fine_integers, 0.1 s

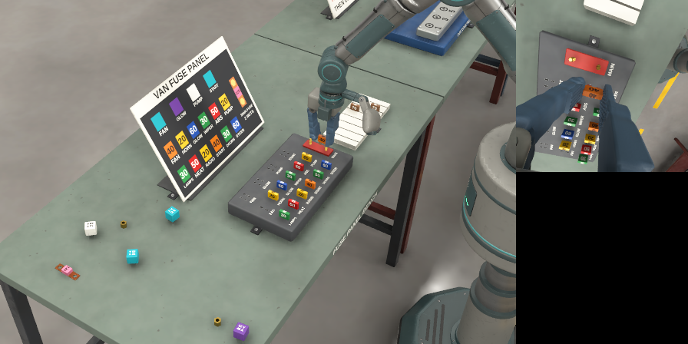R 570 -6 118, 0 -1 -100, -95 30 0, 27. Base. Camera 385 1493 1346, 18 -72 -67, -97 -25 0
56979,-583,11772,18545,-25256,77,2746,0,0,0

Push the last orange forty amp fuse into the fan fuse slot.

59912,6044,11747,18628,-25318,-1,0,-1,4,2
